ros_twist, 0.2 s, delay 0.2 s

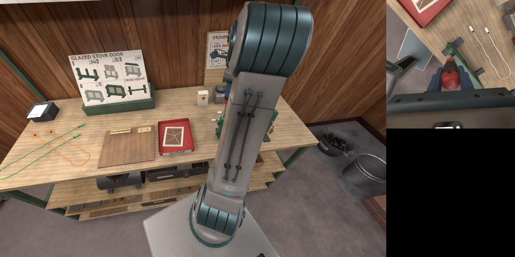R 427 -297 348, -1 0 -100, 61 -79 0, 31. Base. Head -28 50. Camera -10 114 779, 57 -30 -77, -47 -88 0

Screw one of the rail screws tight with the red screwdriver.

twist: {linear: {x: 0.006, y: 0.002, z: 0.000}, angular: {x: 0.00, y: 0.00, z: -2.09}}
gripper: {position: 0.022}
cmd_vel: {linear: {x: 0.000, y: 0.000}, angular: {z: 0.00}}
head: {pan: 0.00, tilt: 0.00}
